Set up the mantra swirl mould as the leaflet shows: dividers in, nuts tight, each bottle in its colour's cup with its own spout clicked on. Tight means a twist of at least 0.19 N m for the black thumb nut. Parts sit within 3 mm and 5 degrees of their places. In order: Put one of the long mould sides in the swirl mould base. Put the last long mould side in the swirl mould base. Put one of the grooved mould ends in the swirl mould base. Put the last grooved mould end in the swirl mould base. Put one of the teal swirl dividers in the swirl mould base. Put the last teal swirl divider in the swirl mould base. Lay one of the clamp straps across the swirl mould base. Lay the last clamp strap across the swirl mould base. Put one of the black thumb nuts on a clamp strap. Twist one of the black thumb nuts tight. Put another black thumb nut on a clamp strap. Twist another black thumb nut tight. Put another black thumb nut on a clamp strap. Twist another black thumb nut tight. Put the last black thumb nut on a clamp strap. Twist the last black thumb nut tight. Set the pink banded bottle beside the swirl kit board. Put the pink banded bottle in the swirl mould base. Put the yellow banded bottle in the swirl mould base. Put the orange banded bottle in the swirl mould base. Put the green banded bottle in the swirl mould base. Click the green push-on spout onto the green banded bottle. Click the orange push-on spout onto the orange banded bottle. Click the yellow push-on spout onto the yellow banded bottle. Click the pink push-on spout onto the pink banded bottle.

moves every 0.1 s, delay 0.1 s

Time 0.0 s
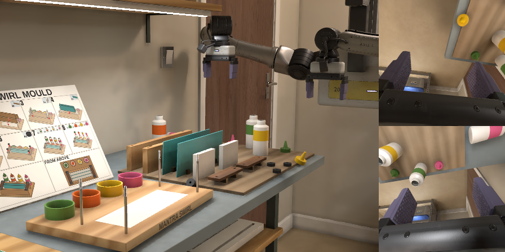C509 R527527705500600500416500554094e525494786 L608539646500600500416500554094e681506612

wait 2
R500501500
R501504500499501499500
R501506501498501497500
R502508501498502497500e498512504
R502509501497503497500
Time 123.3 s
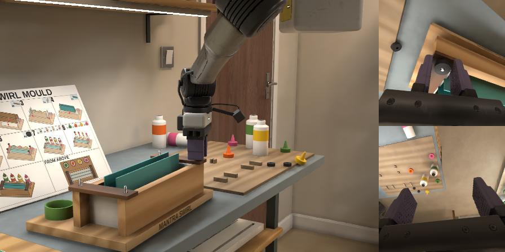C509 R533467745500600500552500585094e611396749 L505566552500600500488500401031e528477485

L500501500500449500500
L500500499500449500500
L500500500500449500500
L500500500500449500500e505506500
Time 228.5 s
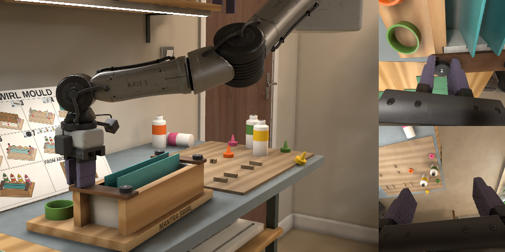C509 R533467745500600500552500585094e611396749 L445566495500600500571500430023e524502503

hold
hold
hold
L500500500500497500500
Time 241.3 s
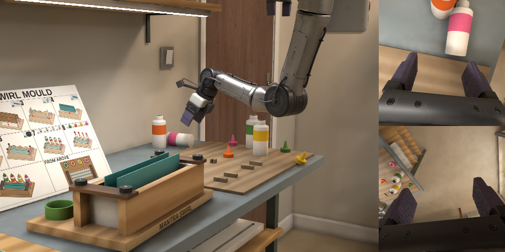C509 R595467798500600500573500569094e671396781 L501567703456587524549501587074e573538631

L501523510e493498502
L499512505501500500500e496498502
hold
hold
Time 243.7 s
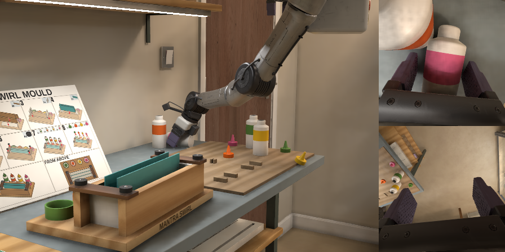C509 R595467798500600500573500569094e671396781 L487590721455586523546500589074e551524646

L500500499500500500468
hold
hold
hold
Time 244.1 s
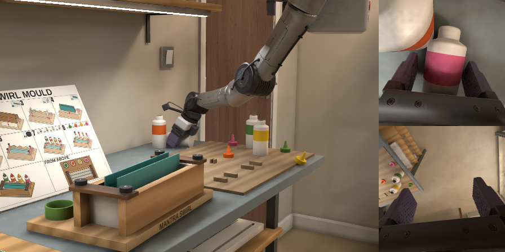C509 R595467798500600500573500569094e671396781 L487590721455586523546500589069e551524646

hold
hold
hold
hold
hold
L500500500500500500504
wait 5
L503497500
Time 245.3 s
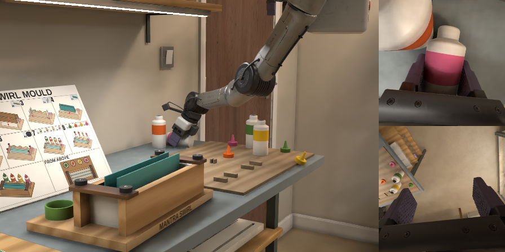C509 R595467798500600500573500569094e671396781 L487590721455586523546500589050e551524646

L507492500
L512486500
L515481499
L514476490499504500500
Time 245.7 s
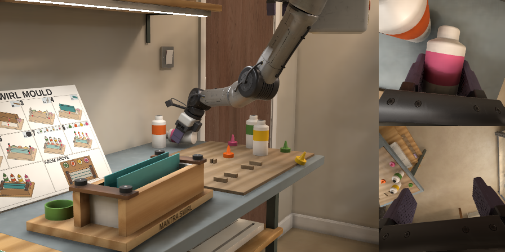C509 R595467798500600500573500569094e671396781 L490587721455586523546500589050e554527643

L510474480499510500500
L506482476500521500500
L506493477500530499500
L506498475500534499500
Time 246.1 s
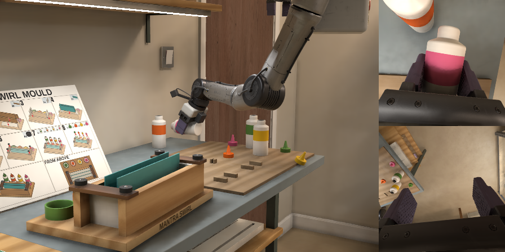C509 R595467798500600500573500569094e671396781 L495577713461587532565501576050e556533630

L506499472501534500500
L507500468501535500500
L508500467500535500500
L507500466500535500500
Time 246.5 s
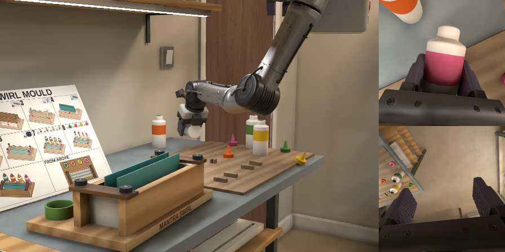C509 R595467798500600500573500569094e671396781 L499576700482587547594501533050e548533610

L507500465500534499500
L508500464500534499500
L508500464500535499500
L507499464501535499500
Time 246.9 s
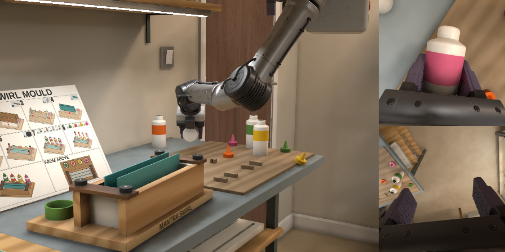C509 R595467798500600500573500569094e671396781 L503576685508587549598501482050e540526593

L506499463500534500500
L507500462500534500500
L507500462500534499500
L506500462500534499500
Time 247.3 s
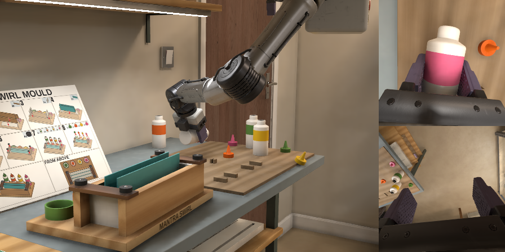C509 R595467798500600500573500569094e671396781 L506576669532587539577501436050e534520583

L506500462500535500500
L506499462500534500500
L505499461500534500500
L505500462500534500500
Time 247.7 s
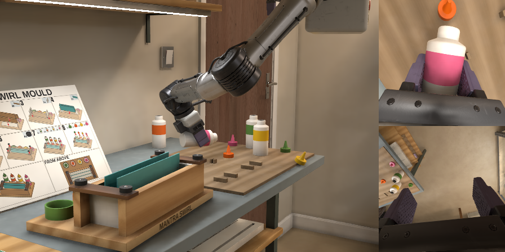C509 R595467798500600500573500569094e671396781 L509576652547587518534501406050e530514578

L505500462500534500500
L504500464499534500500
L504501466499533500500
L504503468500531500500
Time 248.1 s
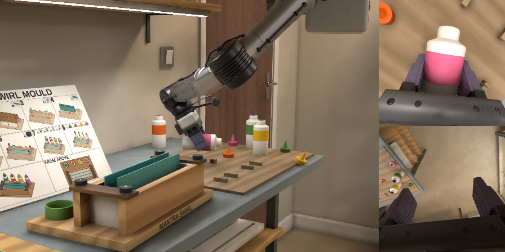C509 R595467798500600500573500569094e671396781 L512576636549587492483500401050e527509573

L504507469500528499500
L502517479500517500500
L501524491
L501520498
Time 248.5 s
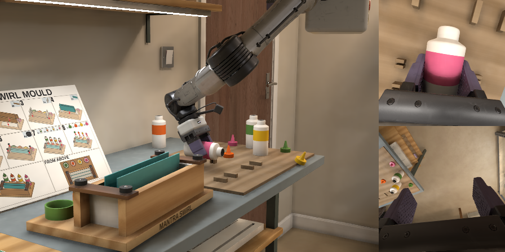C509 R595467798500600500573500569094e671396781 L513581625544587476452501412050e527507569

L500512500
L499507500500500500500
L500506500
L500505500
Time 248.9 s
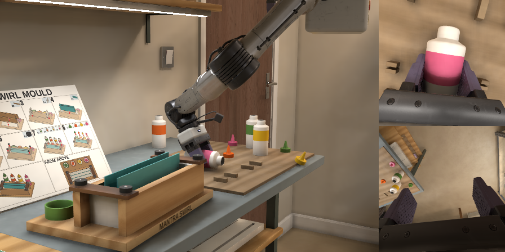C509 R595467798500600500573500569094e671396781 L513587624544587476452501412050e528509572

L500503500500500500516
hold
hold
hold
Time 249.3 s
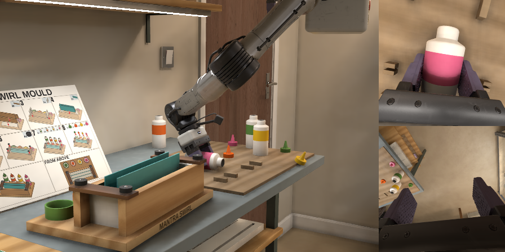C509 R595467798500600500573500569094e671396781 L513588624544586476452501412059e528510572

hold
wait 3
L498496501
L495490503
L491483505
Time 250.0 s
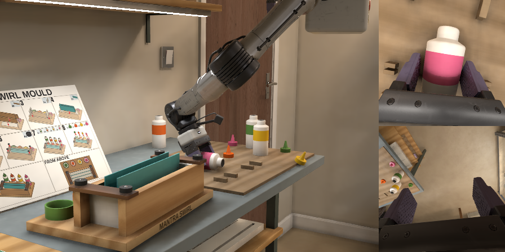C509 R595467798500600500573500569094e671396781 L513587625544586476452501412066e528510572

L490478506
L493469504
L498464501501500502508
L504472496506500512500
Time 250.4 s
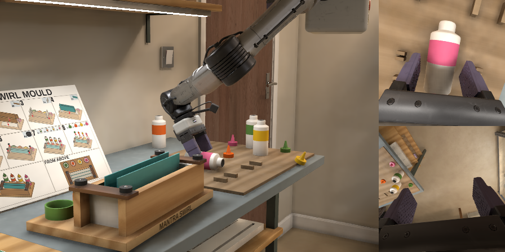C509 R595467798500600500573500569094e671396781 L509579627544587476452501412066e525506571

L510484493512500523500
L513490492515500528500
L512490494517500529500
L512489494517500530500
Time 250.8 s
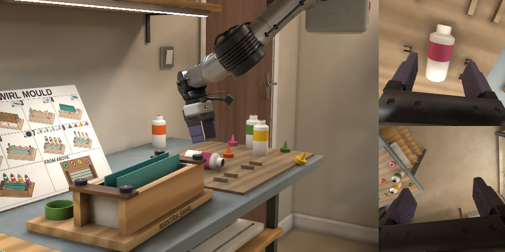C509 R595467797500600500573500569094e671396781 L512568624516598490452500413074e531500555

L513489493517500530500
L513489494517500530500
L511489494517500530500
L509491495516500528500
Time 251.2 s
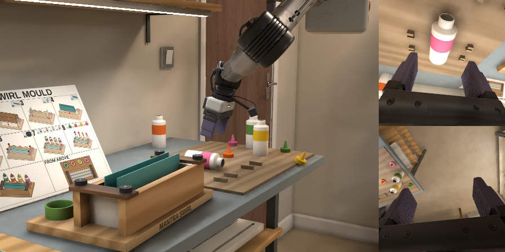C509 R595467798500600500573500569094e671396781 L518563622471594516452500412074e545493538

L507492496514500527500
L508501496510500519500
L509513495505500509500
L504516497
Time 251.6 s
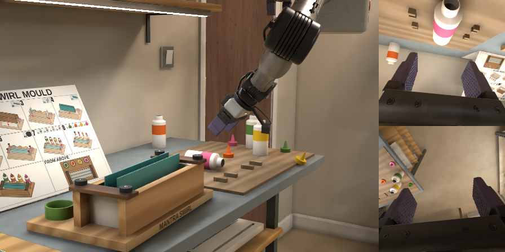C509 R595467798500600500573500569094e671396781 L522560620440573533452500412074e557492531

L499511500
L496505501
hold
hold
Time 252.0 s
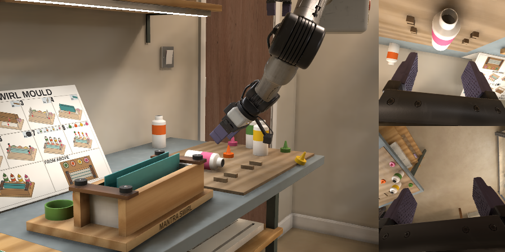C509 R595467798500600500573500569094e671396781 L522565619438571534452500412074e559495531

L503512499
L504526499
L502532501
L496530503
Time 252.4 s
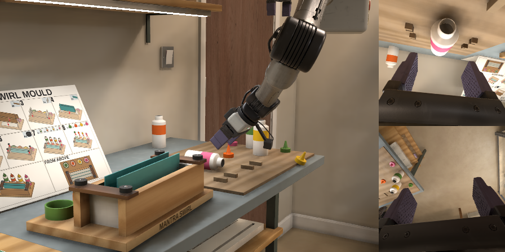C509 R595467798500600500573500569094e671396781 L523571619438571534452500412074e560498533

L488527506
L483523509
L483519509
L487515507
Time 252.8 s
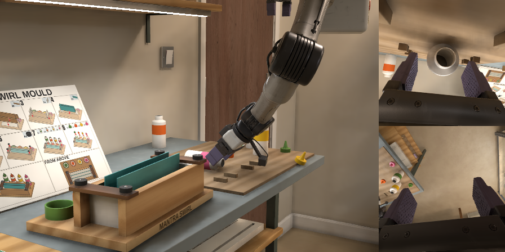C509 R595467798500600500573500569094e671396781 L518583622438571534452500412074e560506539

L493508504
L498503501
hold
L500500500500500500469
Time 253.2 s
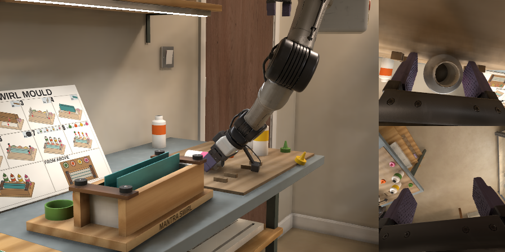C509 R595467798500600500573500569094e671396781 L515587624438571534452500412074e559509542

hold
hold
hold
hold
hold
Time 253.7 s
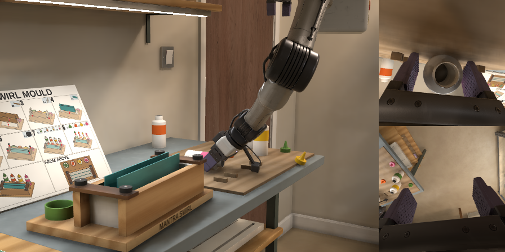C509 R595467798500600500573500569094e671396781 L515587624438571534452500412066e559509542

hold
hold
hold
hold
L500495500500500500504
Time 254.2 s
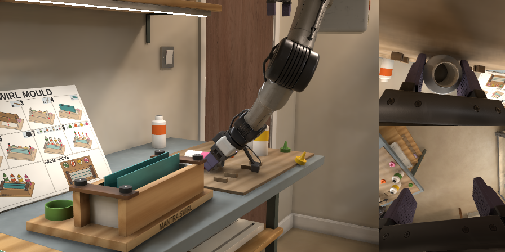C509 R595467798500600500573500569094e671396781 L515587624438571534452500412050e559509542

L499487499
L494469495
L489455490500498501500
L486463487500487506500
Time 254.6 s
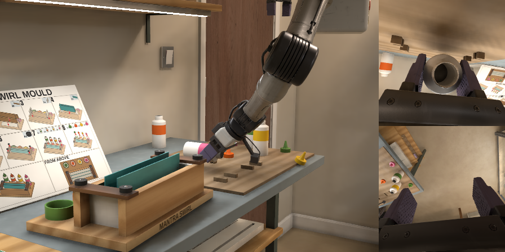C509 R595467798500600500573500569094e671396781 L513578622438571534452500412050e557505539

L487479487501474511500e508510504
L488488487503469513500
L485487484504468514500
L485487482505468514500
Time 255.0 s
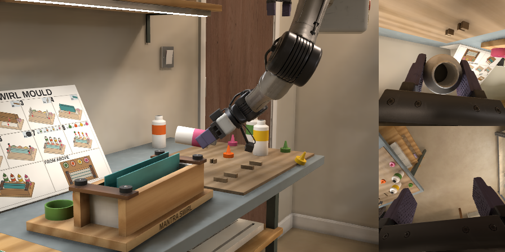C509 R595467798500600500573500569094e671396782 L507568616420559509487498401050e559505538

L484488482506468515500
L484488481508469515500
L484487480510469514500
L484487480512470514500
